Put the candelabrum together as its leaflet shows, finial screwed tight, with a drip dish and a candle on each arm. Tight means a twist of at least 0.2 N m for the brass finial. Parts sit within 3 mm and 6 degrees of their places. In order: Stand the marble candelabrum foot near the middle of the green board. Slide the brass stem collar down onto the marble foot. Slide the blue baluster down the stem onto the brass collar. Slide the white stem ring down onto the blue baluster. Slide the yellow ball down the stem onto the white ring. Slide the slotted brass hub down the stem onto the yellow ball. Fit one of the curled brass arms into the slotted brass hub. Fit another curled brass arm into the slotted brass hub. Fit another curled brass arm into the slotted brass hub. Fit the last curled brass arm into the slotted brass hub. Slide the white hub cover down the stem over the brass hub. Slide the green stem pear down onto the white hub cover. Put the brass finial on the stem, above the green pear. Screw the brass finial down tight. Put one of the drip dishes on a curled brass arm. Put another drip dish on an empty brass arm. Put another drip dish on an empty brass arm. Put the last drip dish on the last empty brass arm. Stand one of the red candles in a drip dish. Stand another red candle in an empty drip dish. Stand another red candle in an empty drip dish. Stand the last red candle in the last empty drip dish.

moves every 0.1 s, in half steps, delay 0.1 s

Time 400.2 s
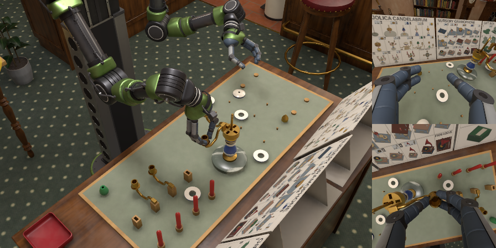C546 R504717444516597481423500436011t500485644i512513646m488515646e427705495 L549719540547543423415500448051t500534646i512467646m488466647e458721613

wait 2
R503500505498502502500
R511502510497504504500
R518508517497506508500
R522512519499506510500
R516516516499504508500
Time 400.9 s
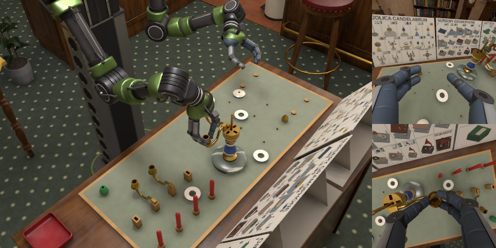C546 R506718445513597479422497438011t500485644i512513646m488515646e429705496 L549719540547543423415500448051t500534646i512467646m488466647e458721613

R509518509
R501516504
R498514502
R498508500500500500500
R498504500
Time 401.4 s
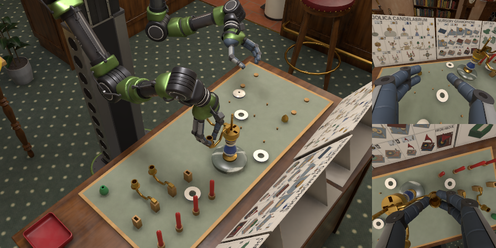C546 R508721447510597479421495439011t500485644i512513646m488515646e429705498 L549719540547542423415500448051t500534646i512467646m488466647e458721613

hold
hold
R498498502m500480490
hold
R498500502
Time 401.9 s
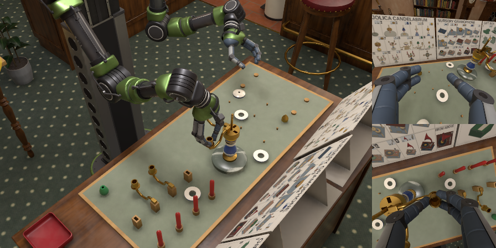C546 R508722447510597479421495439011t500485644i512513646m488514646e429705497 L549719540547543423415500448051t500534646i512467646m488466647e458721613

R498504502
R498510502
R498514502
R498516502
R498512500
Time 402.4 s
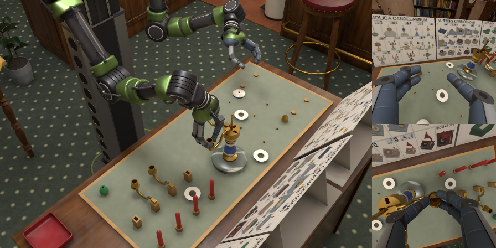C546 R508724447510597479421495439011t500485644i512513646m488514646e428706498 L549719540547543423415500448051t500534646i512467646m488466647e458721613

R498508500t500512495i500490496m500490496
Rt500501500i500499500m500499500
Rt500499500i500501500m500501500
R498500502t500497500i500502500m500502500
Ri500502499m500502499
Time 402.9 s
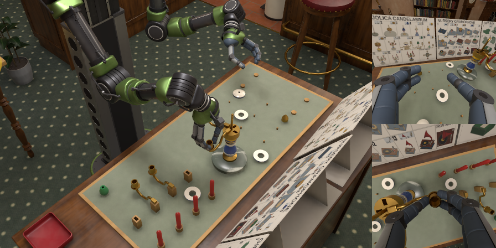C546 R508725446510597479421495439016t500483645i512515647m488517647e428706498 L549719540547542423415500448051t500534646i512467646m488466647e458721613

hold
Ri500501500
hold
hold
Rt500501500
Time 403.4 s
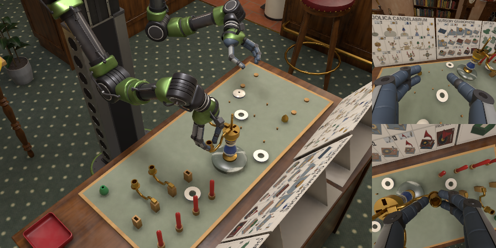C546 R508726446510597479421495439019t500482645i512517647m488519646e428706498 L549719540547542423415500448051t500534646i512467646m488466647e458721613

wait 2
R498488502t500494501i500507500m500505501
R495478503
R491462507500502500500
R484452510502504500500t500497500
R471456508504506501500
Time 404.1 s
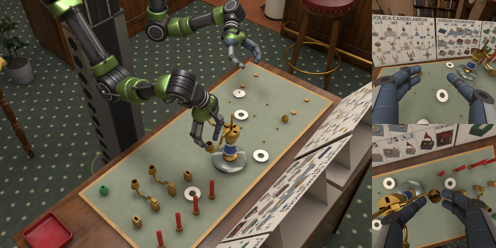C546 R507720447510597479420495440031t500476646i512524647m488523647e429705498 L549719540547542423415500448051t500534646i512467646m488466647e458721613

R455472504506508503500m500501500
R434496497508512503500
R415518490508518503500
R396536481510522503500
R384550477512524504500
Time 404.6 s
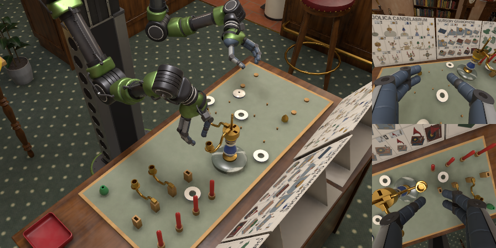C546 R494720446507598483415496447032t500475645i512524647m488524647e422709499 L549719540547542423414500448051t500534646i512467646m488466647e458721613

R381558473512524504500
R381566471514526504500
R381568467512526504500
R383572467514528504500
R386572466512528504500
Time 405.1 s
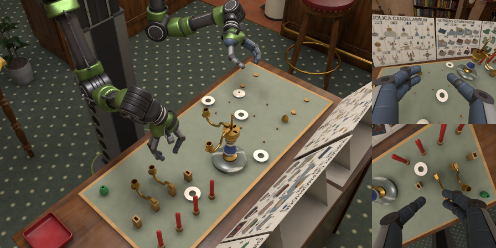C546 R469733440502600491407499463032t500475645i512524647m488524647e408715503 L549719540547542423414500448051t500534646i512467646m488466647e458721613

R387572468512526502500
R399566470510524501500
R411558473508522501500
R432544480506518501500
R448534484506512501500
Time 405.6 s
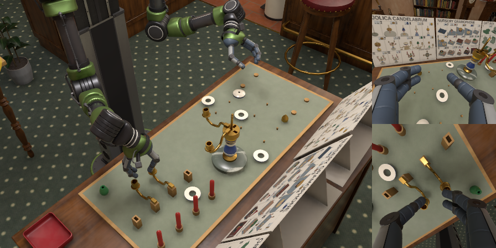C546 R450747434501600498402500480032t500475645i512524647m488524647e399718507 L549719540547542423414500448051t500534646i512467646m488466647e458721613

R465522491504508501500 L500500502
R477514495
hold
hold
hold
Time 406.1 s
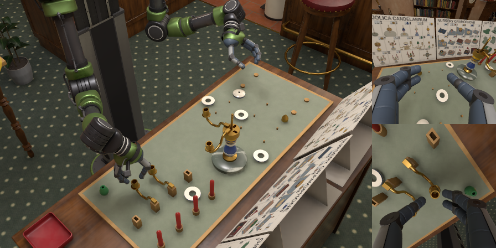C546 R445750433500600500401500483032t500475645i512524647m488524647e398718507 L549719540547542423415500448051t500534646i512467646m488466647e458721613

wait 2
R498504500
R498510500
R498520500500502500500
R498528500
R498532500
R498530502t500504500i500495500m500495500
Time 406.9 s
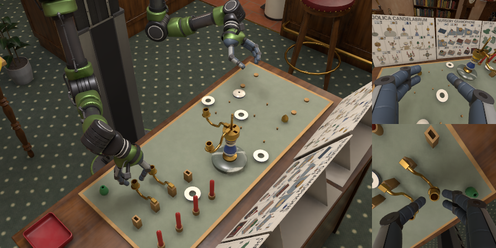C546 R445754432500600500401500484032t500475645i512524647m488524647e397718508 L549719540547543423415500448051t500534646i512467646m488466647e458721613

R500522502t500505500
R500514502t500505500i500495500m500495500
Rt500505500i500495500m500494500
Rt500505500i500495500m500495500
Rt500505500i500495500m500494500
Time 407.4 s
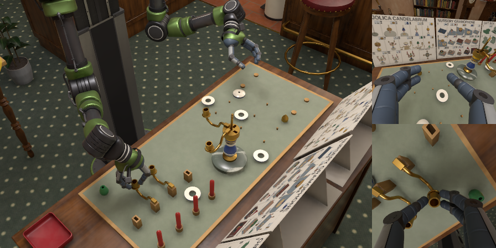C546 R445758432500600500401500484019t500481645i512518647m488517647e397718508 L549719540547543423415500448051t500534646i512467646m488466647e458721613

Rt500499500i500494500m500494500
Rt500499500i500497500m500499500
Rt500511496i500493497m500492497
Rt500522490i500487494m500486493
Rt500528485i500482491m500480490
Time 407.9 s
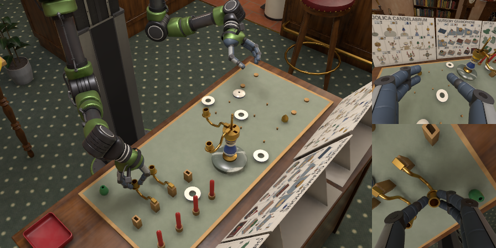C546 R445758432500600500401500484013t500483645i512513647m488514647e397718508 L549719540547542423415500448051t500534646i512467646m488466647e458721613

Rt500521490i500486494m500485493
Rt500517493i500487494m500486494
R498496502
R498492502
R498482502
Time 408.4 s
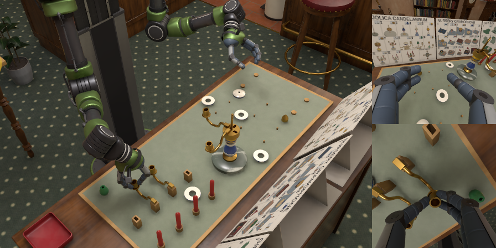C546 R445758432500600500401500484012t500485645i512513646m488514646e397718508 L549719540547543423415500448051t500534646i512467646m488466647e458721613

R498466502
R502450502498498502500t500520491i500485494m500484494
R510436501495494503500t500523489i500483492m500482492
R524430499493486507500t500521490i500484493m500483493
R541428496488480510500t500517492i500487494m500486494
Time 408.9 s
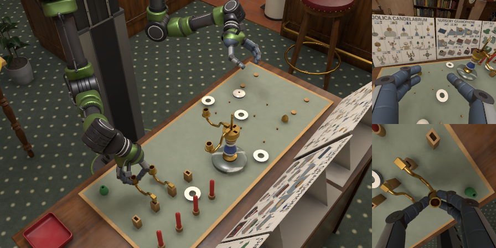C546 R446748432499600498402498481011t500485644i512513646m488514646e399717506 L549719540547542423415500448051t500534646i512467646m488466647e458721613

R555436494486472514500t500519491i500485493m500484493
R566448493481466518500t500522489i500483492m500482492
R572462494479464517500t500524488i500481491m500480491
R574472494477462517500
R574478494476460515500
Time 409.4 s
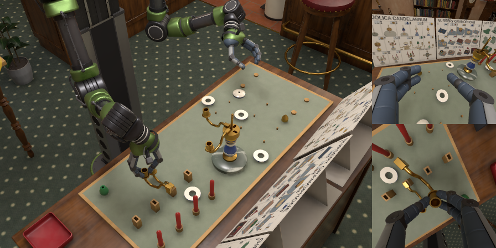C546 R459738430489598484410484460011t500485644i512513646m488514646e408714500 L549719540547543423415500448051t500534646i512467646m488466647e458721613

R572482494476460515500
R572484494474458514500
R570486494474458512500
R568486493476458511500
R565488495476458511500
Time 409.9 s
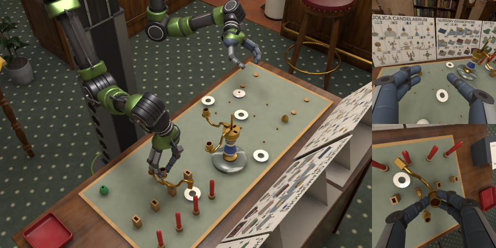C546 R474735427487592464427466441011t500485644i512513646m488514646e416711498 L549719540547543423415500448051t500534646i512467646m488466647e458721613

R563488495479458509500
R559488494479456509500
R557488494479456507500
R553488493481454507500
R551490493483454508500
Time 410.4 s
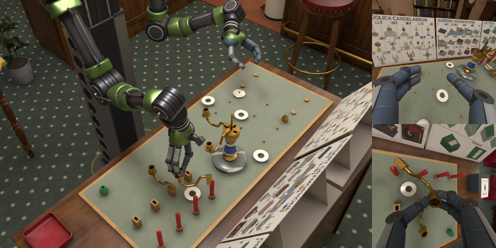C546 R486733425495585447450452428011t500485644i512513646m488514646e423708498 L549719540547543423415500448051t500534646i512467646m488466647e458721613

R549492495485454508500
R548494493485454508500
R546496492485454506500
R544498492487452506500
R541500494487452506500
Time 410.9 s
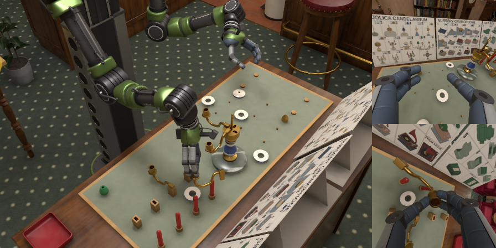C546 R497732423509579439479442421011t500485644i512513646m488514646e427706498 L549719540547543423415500448051t500534646i512467646m488466647e458721613

R539498493489452508500
R539496493489452508500
R539494495489452508500
R539496497489452507500
R540494500491452507500
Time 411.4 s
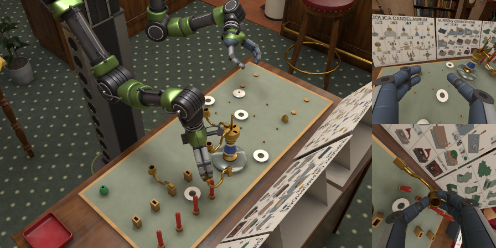C546 R506732422526575439509435424011t500485644i512513646m488514646e430704496 L549719540547543423415500448051t500534646i512467646m488466647e458721613

R540494502491452507500
R532492503493460507500
R520494503
hold
hold
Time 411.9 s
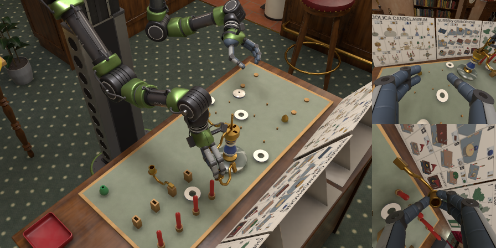C546 R512731422537574443529433432011t500485644i512513646m488514646e433702495 L549719540547543423415500448051t500534646i512467646m488466647e458721613

hold
hold
R512496502498484502500t500523489m500479490
R525492506495468503500
R537488507493456505500
R541486512491454507500
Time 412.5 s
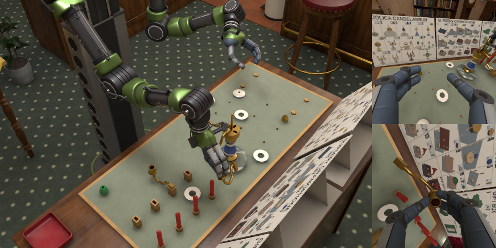C546 R516731423543573447540432438011t500485644i512513646m488514646e434700494 L549719540547543423415500448051t500534646i512467646m488466647e458721613

R540484514491452507500
R542482516493452507500
R542480518493452509500
R544478520493452509500
R543478522493452509500
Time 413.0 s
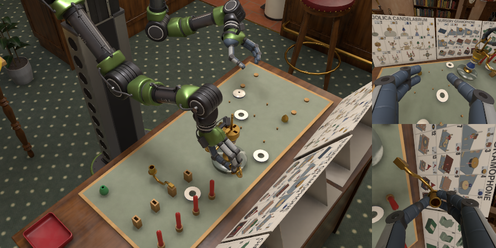C546 R525728426555574460561432459011t500485644i512513646m488514646e439696492 L549719540547542423415500448051t500534646i512467646m488466647e458721613

R543476522495452509500
R543474526495452509500
R542472528495452509500
R542470530495452509500
R542468532495452509500
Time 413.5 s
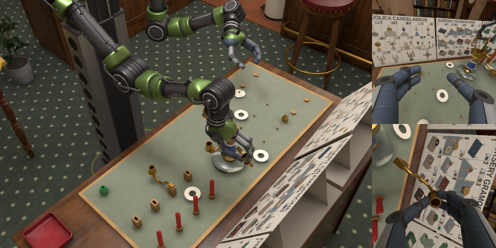C546 R535723431560576477575436486011t500485644i512513646m488514646e446689490 L549719540547543423415500448051t500534646i512467646m488466647e458721613

R542468534495452509500
R539468536495452509500
R537468536492452511500i500480490
R537468538492452511500
R535468541492452513500
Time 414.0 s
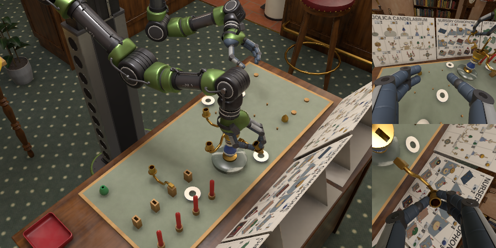C546 R544717438559580494580442515011t500485644i512513646m488514646e453681490 L549719540547543423415500448051t500534646i512467646m488466647e458721613

R532470543494452513500
R530472545492454513500
R528472546492454513500
R524474546492454513500
R521478549492452513500
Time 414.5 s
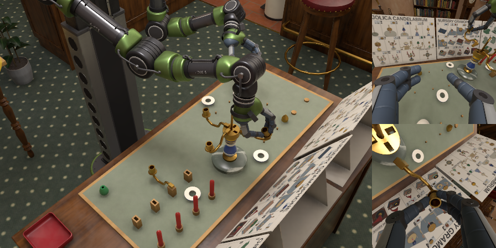C546 R550712448551586509575451544011t500485644i512513646m488514646e461672492 L549719540547542423415500448051t500534646i512467646m488466647e458721613

R519482551492454513500
R517484553490454513500
R512486554490454515500
R509490554488454514500
R506492555488454514500
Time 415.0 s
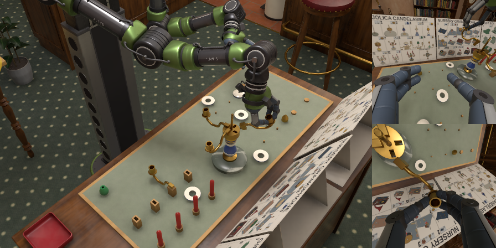C546 R554709458538591518560462570011t500485644i512513646m488514646e466667496 L549719540547542423415500448051t500534646i512467646m488466647e458721613

R504496555488454514500
R505496553488454514500
R503498553486454514500
R501500553486456514500
R497502552484456514500
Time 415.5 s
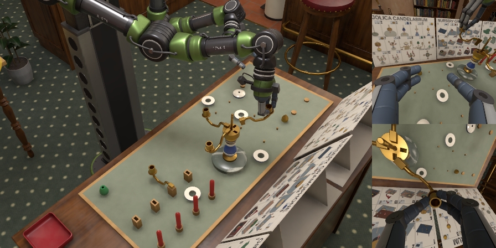C546 R555709469522596519537474589011t500485644i512513646m488514646e469666503 L549719540547543423415500448051t500534646i512467646m488466647e458721613

R493504548484456514500
R489506547482456514500
R484510544482456514500
R478512541480456511500
R473514537480458511500
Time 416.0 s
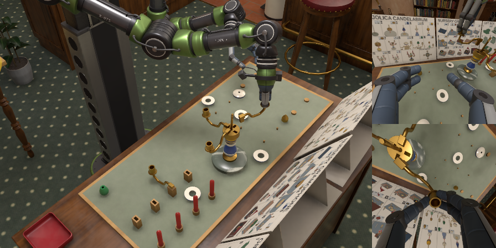C546 R553711479507599511509488599011t500485644i512513646m488514646e469672511 L549719540547542423415500448051t500534646i512467646m488466647e458721613

R469514532482460510500
R472512526485466508500
R475510521487472506500
R482508516492480503500
R486504510494488501500
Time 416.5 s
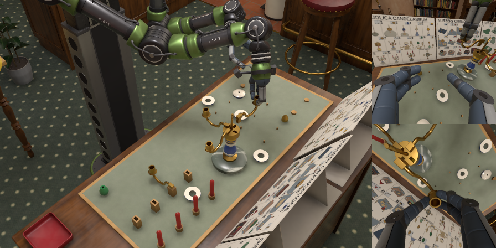C546 R549714484500600501486499599011t500485644i512513646m488514646e464681517 L549719540547542423414500448051t500534646i512467646m488466647e458721613

hold
Rt500522490
hold
hold
hold
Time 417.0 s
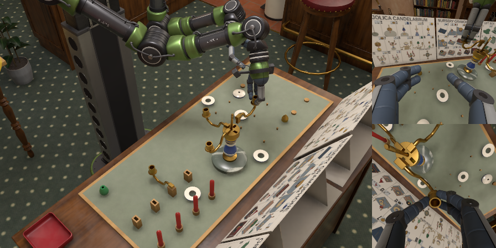C546 R548714484500600500484500599011t500485645i512513646m488513646e463683518 L549719540547542423415500448051t500534646i512467646m488466647e458721613

hold
hold
hold
hold
R494498499
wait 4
R490500503502498498500
R483504506503498496500
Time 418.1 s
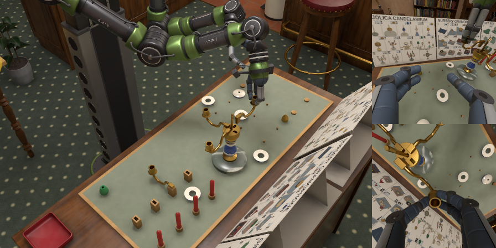C546 R547714484500600500484500599011t500485645i512513646m488513646e463683517 L549719540547542423415500448051t500534646i512467646m488466647e458721613

R479514507503498494500
R479524509503498494500
R483528506
R490524503
R496518501
